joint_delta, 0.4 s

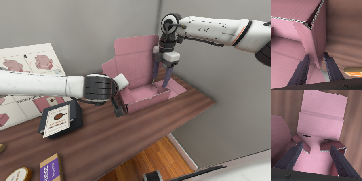R joints 110 40 -102 82 -75 94 -62, 520 -241 81, -1 -1 -100, -97 -23 1, 80. L joints 102 20 -101 117 -132 75 -52, 518 -16 65, 71 -19 -67, -18 88 -44, 41. Torso joints 213. Base. Head -13 43. Camera 149 -18 388, 71 -16 -68, -22 -97 0

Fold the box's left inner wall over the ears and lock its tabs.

R487495494490502498490501 L521365449422516613471498 T499 B500500500
